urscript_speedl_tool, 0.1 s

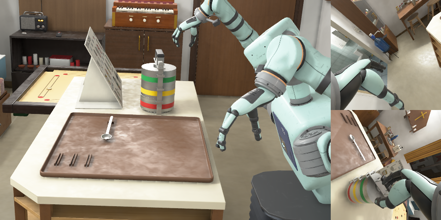R 90 356 1827, -6 96 26, -99 -3 -10, 36, tips 13 15 104, 20 63 105, 5 64 105. L 171 372 909, 0 100 0, 86 0 52, 81, tips 13 10 103, 18 -89 104, 3 -90 105. Base. Camera 640, 2 33 95, 100 -5 0

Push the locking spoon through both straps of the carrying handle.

speedl(in_tool([0.121, 0.111, 0.067, 0.00, 0.09, 0.05]), a=5) # right
rq_move(161) # right
set_thumb([-0.001, 0.031, 0.000]) # right
set_index([0.000, -0.025, 0.000]) # right
set_middle([0.000, -0.025, 0.000]) # right
speedl(in_tool([0.000, 0.000, 0.000, 0.00, 0.00, 0.00]), a=5) # left
rq_move(0) # left
set_thumb([0.000, 0.000, 0.000]) # left
set_index([0.000, 0.000, 0.000]) # left
set_middle([0.000, 0.000, 0.000]) # left
set_base([0.000, 0.000, 0.00])
